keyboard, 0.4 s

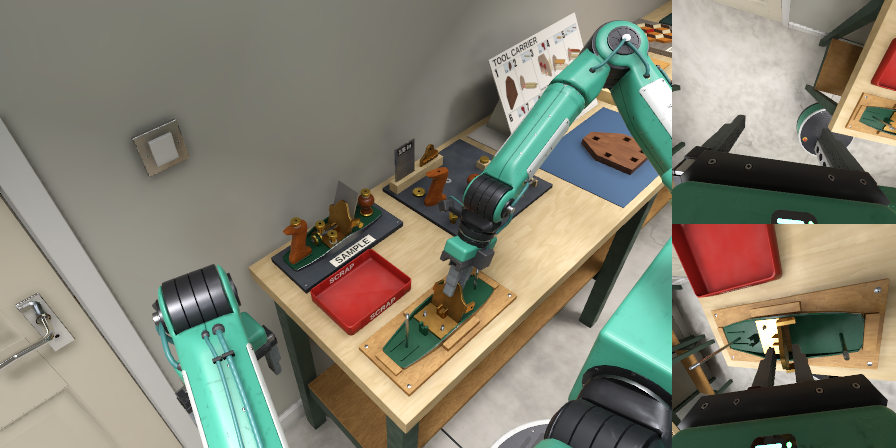R 174 805 642, -26 94 -22, 72 34 60, 24. L -189 635 337, 0 100 0, 72 0 70, 110. Base. Camera 894, -6 69 73, 100 9 0

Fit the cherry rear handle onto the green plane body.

R> d12 r43 w23 i1 q2
